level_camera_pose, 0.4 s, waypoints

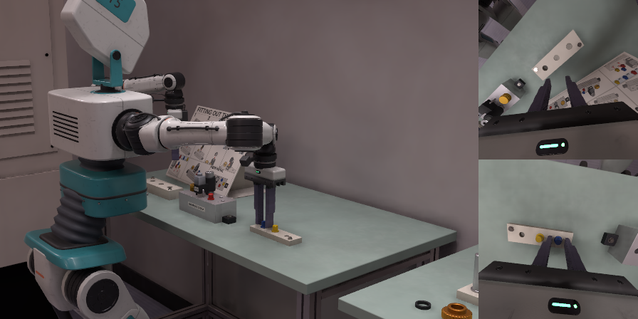R 73 608 1881, 0 100 0, -63 0 78, 32. L -223 505 2312, 0 100 0, -11 0 99, 38. Base. Camera 1462, 0 22 98, 100 0 0
R518652720500600500437500578032 L444626828500600500489500599038 B500500500

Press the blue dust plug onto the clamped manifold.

R518652720500600500437500578000
